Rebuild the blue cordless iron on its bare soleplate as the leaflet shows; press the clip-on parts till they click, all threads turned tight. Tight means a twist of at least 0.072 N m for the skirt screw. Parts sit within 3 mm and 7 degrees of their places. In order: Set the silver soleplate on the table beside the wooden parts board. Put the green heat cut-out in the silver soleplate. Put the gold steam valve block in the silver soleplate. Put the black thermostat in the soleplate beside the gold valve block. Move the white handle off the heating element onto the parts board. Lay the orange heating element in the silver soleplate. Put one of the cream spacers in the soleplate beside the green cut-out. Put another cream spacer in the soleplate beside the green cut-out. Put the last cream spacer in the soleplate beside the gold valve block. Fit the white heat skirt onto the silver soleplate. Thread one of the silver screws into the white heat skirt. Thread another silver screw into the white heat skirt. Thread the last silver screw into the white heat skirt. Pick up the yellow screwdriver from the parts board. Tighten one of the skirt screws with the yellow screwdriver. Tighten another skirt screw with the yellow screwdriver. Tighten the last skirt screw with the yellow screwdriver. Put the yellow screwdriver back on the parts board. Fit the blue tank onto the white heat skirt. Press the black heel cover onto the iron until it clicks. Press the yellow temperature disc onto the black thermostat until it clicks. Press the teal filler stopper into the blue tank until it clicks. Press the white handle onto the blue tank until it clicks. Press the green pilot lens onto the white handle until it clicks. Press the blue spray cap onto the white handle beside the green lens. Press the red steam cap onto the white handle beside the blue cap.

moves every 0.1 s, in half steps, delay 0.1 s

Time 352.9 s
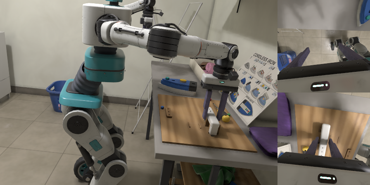C521 R584601454500600500400500506044e522525413 L516564632500600500514500401128e459524672

R500500500500500500490
R500500500500500500490
R500500500500500500490
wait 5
R500468500e500486500
R500434503e496472499
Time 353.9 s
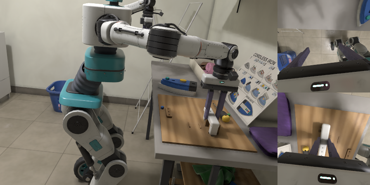C521 R584601454500600500400500506031e522525413 L516564632500600500514500401128e459524672

R499412514500494500500e503470505
R496412533499488502500
R494434562499478502500
R492468586500468500500
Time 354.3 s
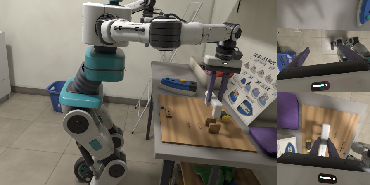C521 R584584458500600500400500502031e523519414 L516564632500600500514500401128e458523672

R491488598500462500500
R491498598502462501500
R491500598502462501500e542486549
R491500598501462498500
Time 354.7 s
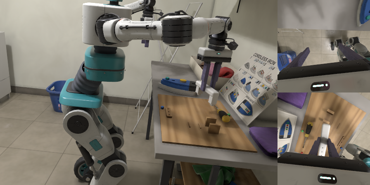C521 R582580481500600500404500472031e532517423 L516564632500600500514500401128e458523672

R491498601501462498500
R489500599502462501500
R491500598502462501500
R491500598501464498500
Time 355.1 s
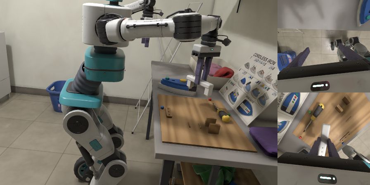C521 R579580503500600500416499445031e541514436 L516564632500600500514500401128e459523672

R491500598501464498500
R491500598500462500500
R492500599502462501500e523492580
R492498599503462500500
